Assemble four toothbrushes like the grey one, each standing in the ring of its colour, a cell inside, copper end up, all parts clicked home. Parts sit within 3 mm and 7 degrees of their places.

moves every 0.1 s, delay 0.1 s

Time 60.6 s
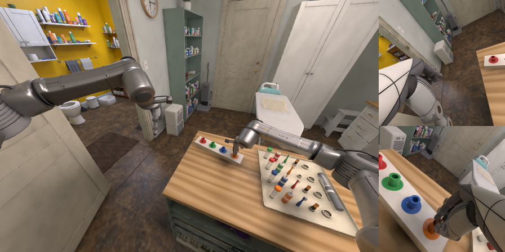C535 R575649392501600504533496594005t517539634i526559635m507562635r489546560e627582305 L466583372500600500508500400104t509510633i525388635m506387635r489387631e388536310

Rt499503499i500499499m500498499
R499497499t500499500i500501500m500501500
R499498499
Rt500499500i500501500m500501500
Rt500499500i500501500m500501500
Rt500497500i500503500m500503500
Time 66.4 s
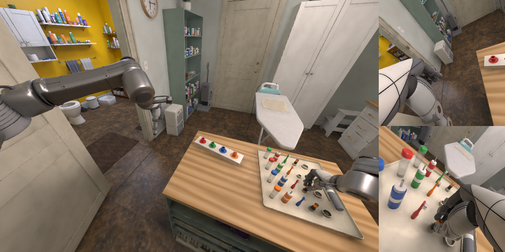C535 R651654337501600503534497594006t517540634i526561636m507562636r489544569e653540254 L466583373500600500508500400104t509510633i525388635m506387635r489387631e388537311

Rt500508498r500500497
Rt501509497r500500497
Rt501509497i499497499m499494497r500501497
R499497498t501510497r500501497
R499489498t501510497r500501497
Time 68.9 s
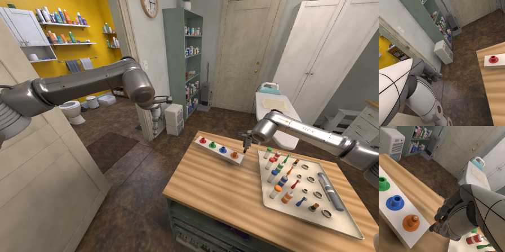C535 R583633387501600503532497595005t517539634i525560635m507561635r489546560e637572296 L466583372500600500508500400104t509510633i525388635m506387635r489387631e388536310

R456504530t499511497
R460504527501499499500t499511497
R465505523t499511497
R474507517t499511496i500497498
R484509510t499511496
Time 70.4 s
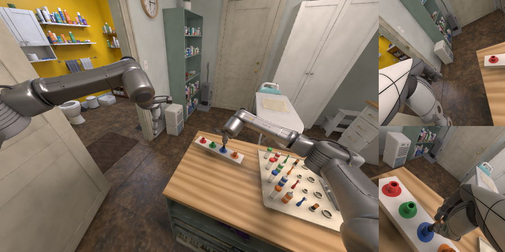C535 R559640404501600504531496595005t517539634i526560635m507561635r489546560e614582316 L466583372500600500508500400104t509510633i525388635m506387635r489387631e388536310

R499505499t498511497
R499503499t498511497
Rt498511496
Rt498511497m499492496
Rt498511497
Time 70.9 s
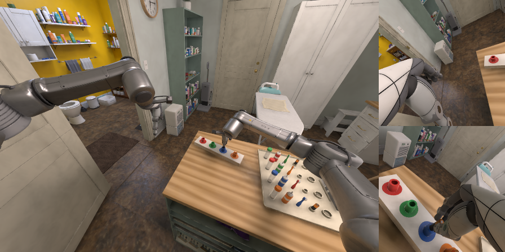C535 R559642404501600504531496595005t517539634i526560635m507561635r489546560e614583316 L466583372500600500508500400104t509510633i525388635m506387635r489387631e388536310

R500501499t498510497
R500510499t498511496
R499519499t498511496
R499516499t498510496
R500508499t498510497
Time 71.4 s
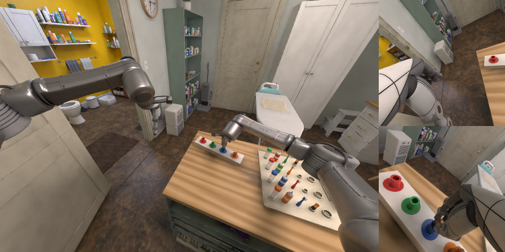C535 R559648404501600503531496595005t517539634i526560635m506561635r489546560e613585316 L466583372500600500508500400104t509510633i525388635m506387635r489387631e388536310

Rt498510497
Rt498510497i500498499
R499499499t498511496
Rt498511497
Rt498509498i499499500
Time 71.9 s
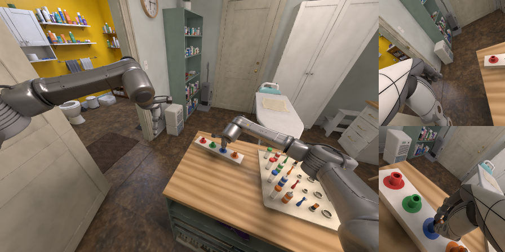C535 R559649404501600504531496595005t517539634i526560635m506561635r489546560e613586316 L466583372500600500508500400104t509510633i525388635m506387635r489387631e388536310

Rt498507498m500494497
Rt499504499i500499500m500497499
R500498499t500500499i501500500m500499500
Rm500501500
Rt500500499i500501500
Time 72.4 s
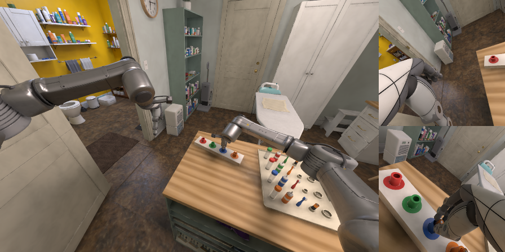C535 R559649404501600504531496595007t516538634i526560635m506562636r489546560e613586316 L466583372500600500508500400104t509510633i525388635m506387635r489387631e388536310

Rt500499500i500502500m500501500
Rm500501499
Rt499495500i500506499m500505499r500500501
R499497498t499494500i500507500m500507500r500498505
R501491498t499495500r500497507
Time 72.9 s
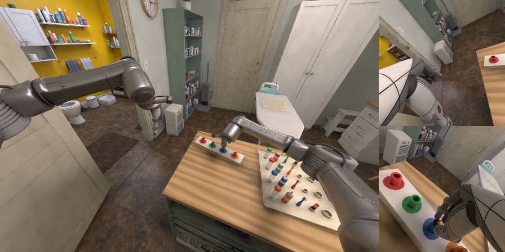C535 R559648404501600504531496595016t516534634i526566634m506567635r489546561e613586316 L466583372500600500508500400104t509510633i525388635m506387635r489387631e388536310

R505483498i499504501r500497507
R517480495500501500500r500499506
R533485491500502500500m501500500r500500504e521493486
R546491488500503500500
R551494487500503500500r500500502
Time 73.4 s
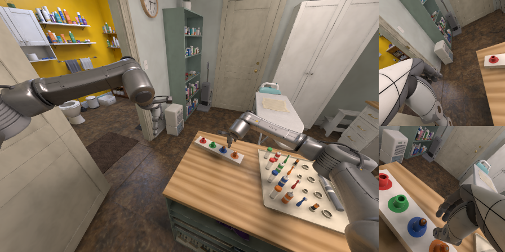C535 R572641401502600504533496594022t515531634i525569635m507570635r489543570e623581310 L466583372500600500508500400104t509510633i525388635m506387635r489387631e388536310

R551494487499503500500r500500501
R551494487499503500500
R551494488500503500500
R551495488500504500500
R551494487500504500500
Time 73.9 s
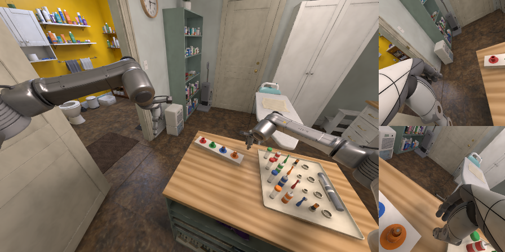C535 R597639395502600504538496592022t515531634i525569635m507570635r489543571e634575299 L466583372500600500508500400104t509510633i525388635m506387635r489387631e388536310

R551494487500503500500
R550494487500503500500
R550494487500504500500
R550494487500504500500e512493479
R550494487500503500500
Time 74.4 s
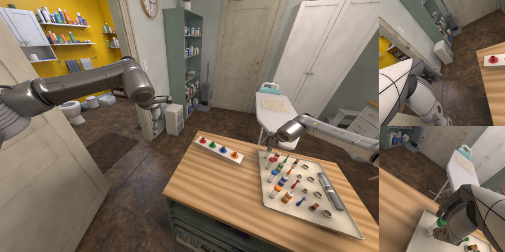C535 R625637389502600503544496590022t515531634i525569635m507570635r489543571e644567286 L466583372500600500508500400104t509510633i525388635m506387635r489387631e388536311

R551495488500503500500
R551495488500503500500
R550497487500503500500
R550501487501504499500
R545510488501504499500
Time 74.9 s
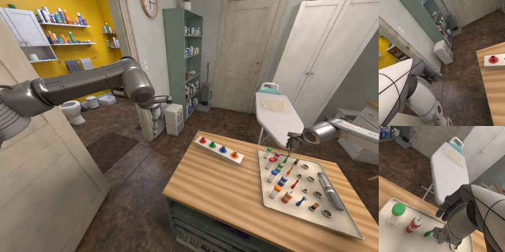C535 R655635382502600503550496587022t515531634i525569635m507570635r489543571e649562274 L466583372500600500508500400104t509510633i525388635m506387635r489387631e388536311

R537519490500503500500
R526524493500503500500
R513524496
R504518498501502499500
R500507498
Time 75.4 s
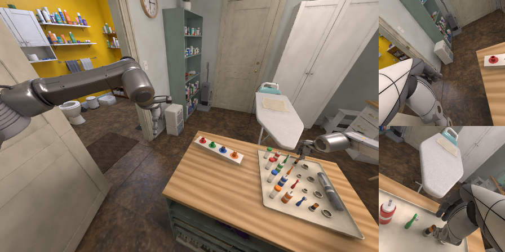C535 R667647379502600503554496584022t515531634i525569635m507570635r489543571e649567274 L466583372500600500508500400104t509510633i525388635m506387635r489387631e387536310

hold
hold
hold
R499507499
R498513499
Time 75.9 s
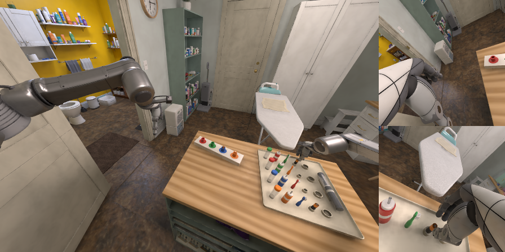C535 R667647379502600504554496584022t515531634i525569635m507570635r489543571e649568274 L466583372500600500508500400104t509510633i525388635m506387635r489387631e388536311

R498514498
R499511498500500500500
R498506498
hold
R499498499
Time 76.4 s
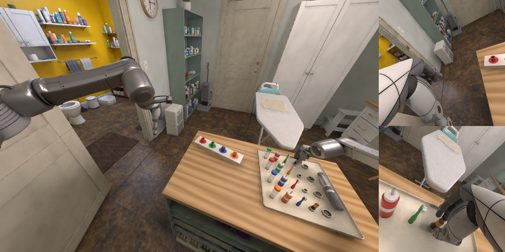C535 R667654379502600503554496584022t515531634i525569635m507570635r489543571e648571275 L466583372500600500508500400104t509510633i525388635m506387635r489387631e388536311

hold
Rt500502500i500499500m500498500
R499498500t501505500i500495500m500495500
hold
Rt501504500i500495500m500495500
Rt501504500i500495500m500495500
Rt501504500i500495500m500495500
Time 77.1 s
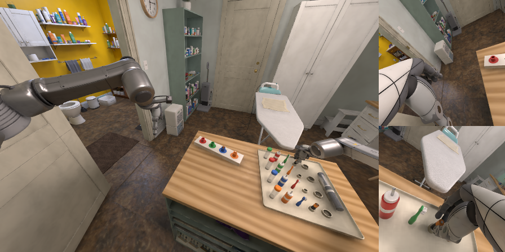C535 R667654379502600503554496584012t516536634i525564635m507564635r489543571e648571275 L466583372500600500508500400104t509510633i525388635m506387635r489387631e388536311

Rt501504500i500495500m500494500
Rt500499500i500495500m500500499
R499497499i500495500
R499489499t501506498i500499499m499496498
R499478499t501512497i499498498m499493498r500500498
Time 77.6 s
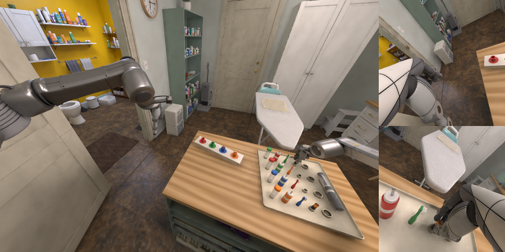C535 R667654379502600503554496584008t516536635i526558636m507562635r489543571e648571275 L466583372500600500508500400104t509510633i525388635m506387635r489387631e388536311

R496466499t501510498i499500499m499495499r500500497
R491458501t501509498i499498499m500495498r500500497
R479456504500499500500t501509497i499497499m500493497r500500497
R467459508500498500500t501510497i499495498r500500497
R458469511499498500500t501511497m500492497r500500497
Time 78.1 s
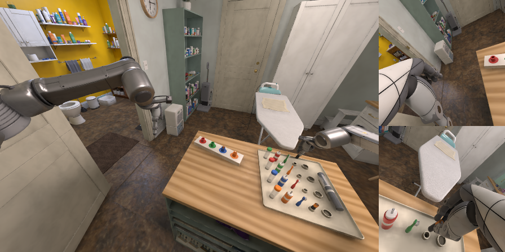C535 R663637381502600504554496584005t517539634i525559635m507562636r489543568e650562273 L466583372500600500508500400104t509510633i525388635m506387635r489387631e387536311

R451479514499498500500t501512496r500500497
R447489515500497500500t501512496r500501497
R446496515500497500500t501512496m499492496r500501497
R446500514t501511497m499491496r500501497
R445502514499498500500t500510497i500497499m499492496r500501498
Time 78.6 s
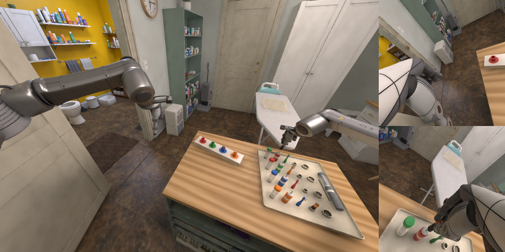C535 R638627388502600504550496586005t517539634i525558635m507562636r489544563e647561281 L466583372500600500508500400104t509510633i525388635m506387635r489387631e388536311

R445503514500497500500t500511497
R446504514500497500500t501512496m499492496r500502499
R446504514t500510497
R446503514500498500500t500511496i499497499
R445503514500497500500t500511496m500491496
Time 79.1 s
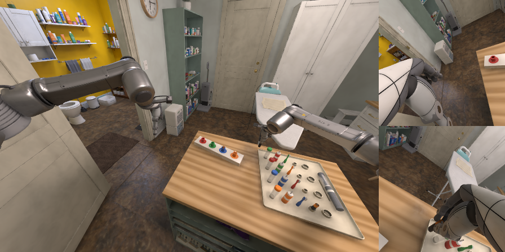C535 R609630396502600503547496588004t517539634i526558635m506561636r489546561e638568295 L466583372500600500508500400104t509510633i525388635m506387635r489387631e388536310

R445504514t500511496
R446504514501498500500t500511497e468516531
R446503514501497500500t500511497e466515530
R446503514t500511497e463515529
R446503514500498500500t500508498i499500500m500493497
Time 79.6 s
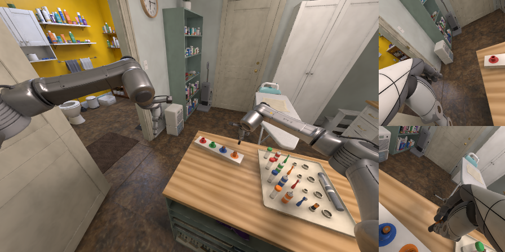C535 R580632405502600503543496590004t517539634i526557635m507561636r489547560e623575311 L466583372500600500508500400104t509510633i525388635m506387635r489387631e388536310

R447504514500498500500t500508498i499499500
R447504514501497500500t500509497m499492496
R451504513t500510497i500498499m499491496
R457504511500498500500t500512496i500497499
R469506507500498500500t500511497
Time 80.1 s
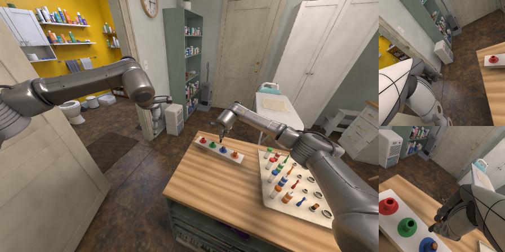C535 R553635413502600503539496592005t517539634i525558635m506561636r489547560e603579324 L466583372500600500508500400104t509510633i525388635m506387635r489387631e388536310

R480508504t500511496i499498499m500491495
R491506501t500511496
Rt499511496
Rt499511497
Rt499507498i500499500m499493497
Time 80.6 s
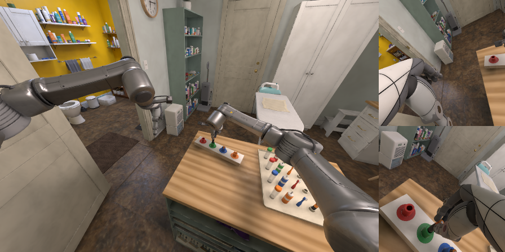C535 R543638416502600503538497593004t517539634i525558635m507561635r489547560e595580328 L466583372500600500508500400104t509510633i525388635m506387635r489387631e388536310

Rt499507498
R501500499t499508498
R502501500t499508498
R502503500t499508498
R501505499t499508498
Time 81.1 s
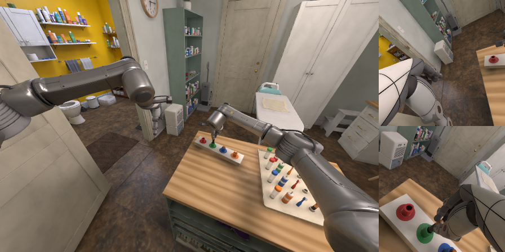C535 R544639416502600503538497593005t517539634i526558635m506561635r489547560e595581327 L466583372500600500508500400104t509510633i525388635m506387635r489387631e388536310

R500506498t499508498
R500505498t499508498
R500503499t498508498i500499500
R500500499t498508497
Rt498508497
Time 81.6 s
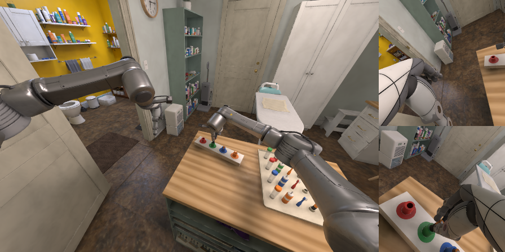C535 R544642416502600503538497593005t517539635i526558635m506561635r489547560e595582327 L466583372500600500508500400104t509510633i525388635m506387635r489387631e388536310

Rt498508497
R500500499t498508498m500492497
R499510499t498508497i499499499
R498519498t498509497e492514499
R498516498t498509497
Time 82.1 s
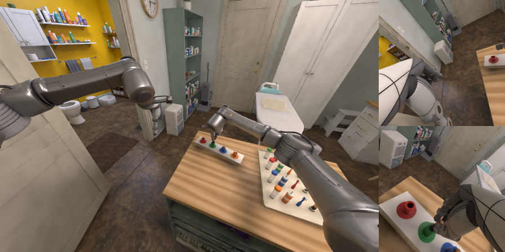C535 R544644416502600503538497593005t517538634i526558635m506561636r489547560e594583327 L466583372500600500508500400104t509510633i525388635m506387635r489387631e388536310

R499508499t498509497
R500502499t498509497
Rt498509497
Rt498510497m500492496
Rt498510497
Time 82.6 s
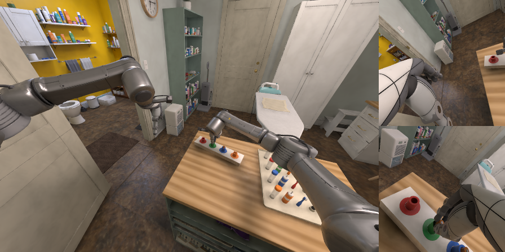C535 R543648416502600503538496593005t517538634i525558635m506561636r489547560e593586327 L466583372500600500508500400104t509510633i525388635m506387635r489387631e388536310

Rt498508498m500494497
Rt499503499m500498499
R500498498t500499500i500501500m500500501
Rm500501500
R500500499i500502500
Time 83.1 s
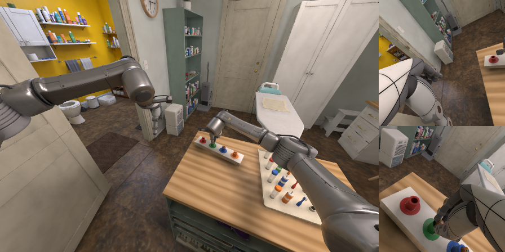C535 R543648416502600503538496593006t516537634i525558635m507561636r489547560e593585327 L466583372500600500508500400104t509510633i525388635m506387635r489387631e388536310

Rt500500499m500502500
R500499499t500498499i500504500m500504500
R500497499t499494499i500509500m499509500r500499503
R500495499t499494500m500510500r500499506
R501485498t499497501i500506501m500505500r500499506
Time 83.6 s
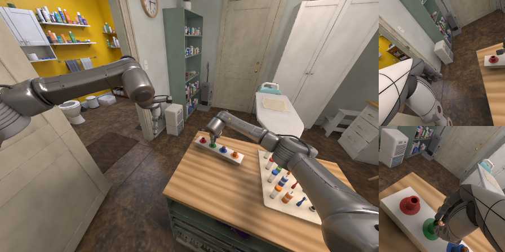C535 R543648416502600503538497593014t516534634i525563635m507566635r489546561e593585327 L466583372500600500508500400104t509510633i525388635m506387635r489387631e388536310

R503476495r500499506
R513474485500501500500m500498500r500498505
R525477475500503500500t500501500i500501500r500498504
R533485467500503500500
R537493463500503500500e539499477
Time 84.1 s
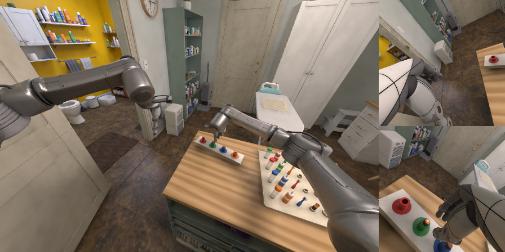C535 R549638411502600504539496592022t515531635i525569636m506570635r489544570e602580324 L466583372500600500508500400104t509510633i525388635m506387635r489387631e389536310

R538498462499504500500
R537500462499504500500
R537500462499504500500
R537499462499504500500
R537499462499504500500
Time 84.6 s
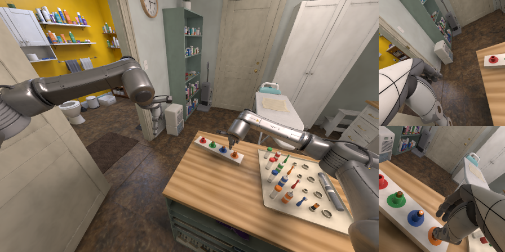C535 R570637389502600504546495589022t515531634i525570635m506570635r489543571e627577306 L466583372500600500508500400104t509510633i525388635m506387635r489387631e388536310

R537500461499504500500
R537500462499503500500
R538499462499503500500
R538499462499504500500
R537499462499504500500
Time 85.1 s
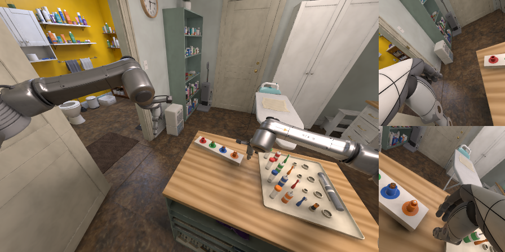C535 R588636372502600504551495586022t515531634i525570635m506570635r489543571e640570291 L466583372500600500508500400104t509510633i525388635m506387635r489387631e388536310

R536499462499504500500
R536499462499504500500
R536499462499504500500
R536498462499504499500
R536498462499503499500
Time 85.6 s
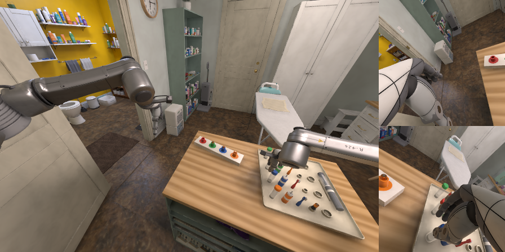C535 R608637352502600504557496582022t515531634i525570635m506570635r489543571e651555271 L466583372500600500508500400104t509510633i525388635m506387635r489387631e388536311

R537498463500503500500
R537499463500504500500
R536499462499504500500
R536500462499504500500
R535504463500504500500
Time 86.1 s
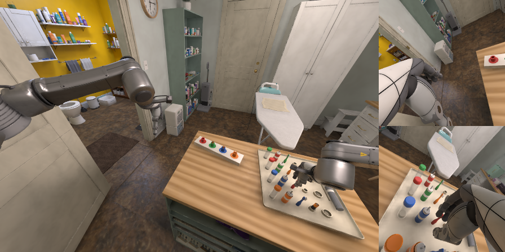C535 R628636332502600503562496578022t515531634i525570635m506570635r489543571e651533254 L466583373500600500508500400104t509510633i525388635m506387635r489387631e388536311

R531511468500503500500
R525518473500503500500
R516521483500503500500
R508520491500503499500
R502512496
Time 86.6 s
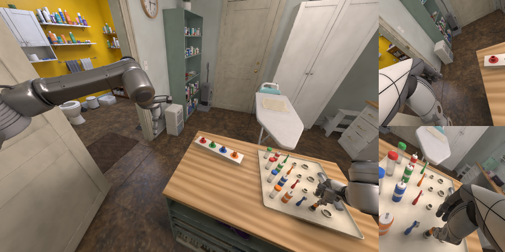C535 R643645317502600503567496574022t515531634i525570635m506570635r489543571e650527250 L466583373500600500508500400104t509510633i525388635m506387635r489387631e388536311

R499504498
hold
hold
hold
hold
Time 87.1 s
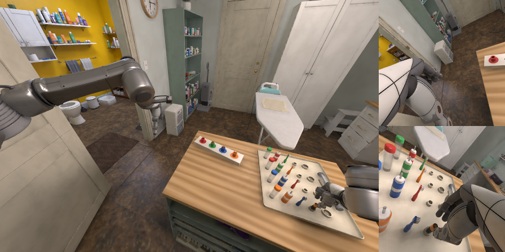C535 R644647316503600503568496574022t515531634i525570635m506570635r489543571e650528250 L466583373500600500508500400104t509510633i525388635m506387635r489387631e388536311

R499511499
R499522498
R499517498
R499505499
R499499499500500500500
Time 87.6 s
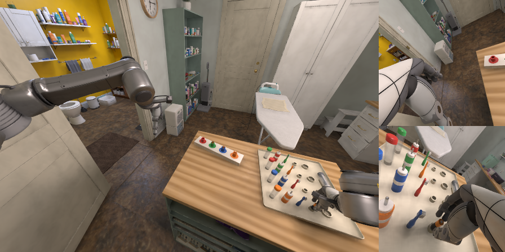C535 R643654316503600503568496574022t515531634i525570635m506570635r489543571e652534252 L466583373500600500508500400104t509510633i525388635m506387635r489387631e388536311

hold
R499498499
hold
hold
R499499500t501504500i500496500m500497500
Rt501505500i500495500m500495500
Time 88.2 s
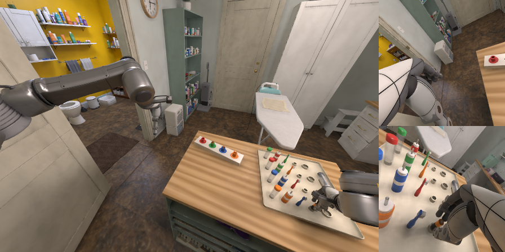C535 R643654316503600503568496574022t515531634i525570635m506570635r489543571e652534252 L466583373500600500508500400104t509510633i525388635m506387635r489387631e388536311

Rt501505500i500495500
Rt501505500i500494500m500495500
Rt501504500i500495500m500495500
Rt501504500i500494500m500495500
Rt500499500i500494500m500500499
